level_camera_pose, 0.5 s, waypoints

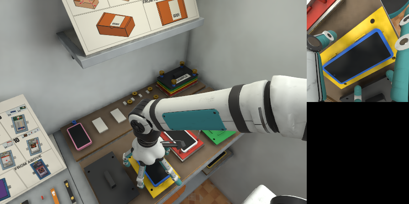R -20 596 297, 1 100 0, -81 0 -58, 132, tips 0 -74 146, 111 -36 131, 44 60 146, -43 60 147, -113 -37 129. Base. Camera 648, -1 70 71, 100 1 0
R495649324501600500419500442132t500500500i500500500m500500500r500500500l500500500 B500500500

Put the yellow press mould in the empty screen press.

R495653324501600500419500442125t500505500i501500498m497495500r503497500
